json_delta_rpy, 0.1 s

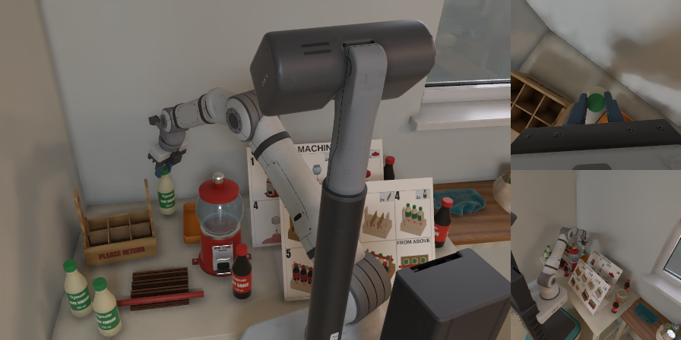R 769 229 165, 33 18 -93, 47 -88 0, 28. Base. Camera -440 413 943, 78 -32 -54, -37 -93 1

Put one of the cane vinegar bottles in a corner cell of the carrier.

{"arm": {"position": {"x": -0.4, "y": 10.1, "z": 16.2}, "rotation": {"roll": 0.0, "pitch": -0.2, "yaw": 2.0}, "grip": 0.00}}
